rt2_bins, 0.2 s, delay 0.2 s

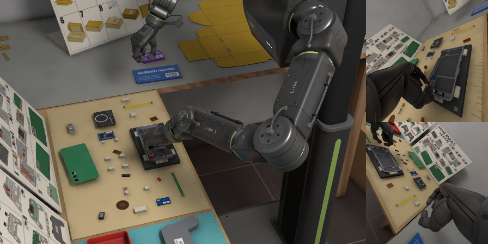R 389 -268 128, 0 0 -100, 93 36 0, 7, tips 15 25 91, 15 54 91, 6 36 62, -8 34 55, -18 33 50. L 450 71 41, 5 -12 -99, -76 64 -11, 1, tips 14 -29 91, 15 -50 92, 6 -36 62, -8 -34 56, -18 -33 50. Base. Camera 749 1248 1084, -24 -75 -61, -95 31 0

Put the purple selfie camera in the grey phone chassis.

0 128 128 128 128 128 128 232 128 128 128 128 128 128 128 128 128 128 128 128 128 128 128 128 128 126 123 130 156 250 128 128 128 128 128 128 128 128 128 128 128 128 128 128 128 128 128 128
